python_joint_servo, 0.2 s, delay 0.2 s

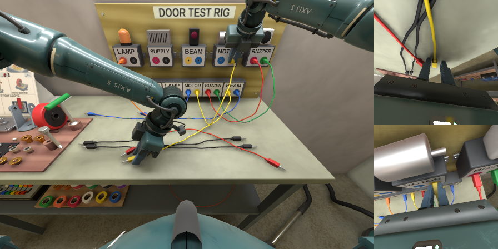R joints 119 24 -103 60 -87 74 -144, 670 -187 212, 58 0 -82, 0 -100 0, 11. L joints 123 14 -123 111 -63 95 2, 343 150 16, -13 56 -82, -98 -22 0, 24. Torso joints 257. Base. Head 0 40. Camera 109 -1 335, 77 0 -64, 0 -100 0
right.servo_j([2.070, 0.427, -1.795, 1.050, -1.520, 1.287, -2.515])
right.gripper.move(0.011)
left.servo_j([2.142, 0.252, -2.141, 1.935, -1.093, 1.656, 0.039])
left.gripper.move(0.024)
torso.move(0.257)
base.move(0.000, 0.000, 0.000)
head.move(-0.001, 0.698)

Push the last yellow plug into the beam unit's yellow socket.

right.servo_j([2.048, 0.410, -1.797, 1.010, -1.542, 1.235, -2.528])
right.gripper.move(0.000)
left.servo_j([2.152, 0.256, -2.166, 1.930, -1.093, 1.642, 0.013])
head.move(-0.003, 0.697)
